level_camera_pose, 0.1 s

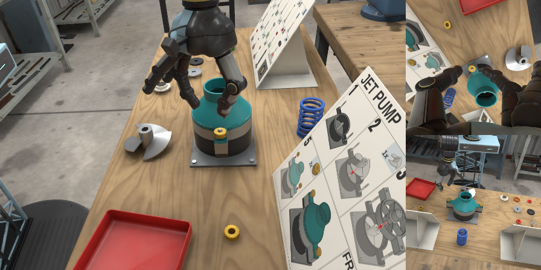R -22 329 518, -3 100 -7, -82 2 57, 42, tips 0 -36 176, 30 124 157, 0 30 178, -30 124 157. Base. Camera 536, -6 62 78, 100 9 0
R494582380497600493418502557042t500500500i500500500m500500500r500500500 B500500500

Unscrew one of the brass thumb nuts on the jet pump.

R498581384500600500420500559042t500502500m500502500
